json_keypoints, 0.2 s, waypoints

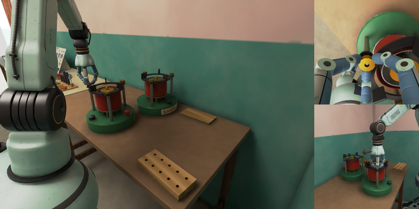R 355 251 225, 0 0 -100, 20 -98 0, 21, tips 0 -18 146, 17 9 146, -16 9 146. Base. Camera -246 -485 506, 79 44 -43, 48 -88 -2
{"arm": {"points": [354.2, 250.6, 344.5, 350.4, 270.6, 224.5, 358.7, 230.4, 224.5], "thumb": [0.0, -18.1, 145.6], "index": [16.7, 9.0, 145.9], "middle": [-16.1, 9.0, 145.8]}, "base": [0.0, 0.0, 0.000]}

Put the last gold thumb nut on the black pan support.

{"arm": {"points": [355.2, 250.9, 343.6, 359.1, 263.3, 223.6, 351.8, 238.2, 223.6], "thumb": [0.0, -6.2, 139.8], "index": [0.6, -0.9, 136.9], "middle": [-2.5, 1.8, 138.9]}, "base": [0.1, -0.1, 0.000]}
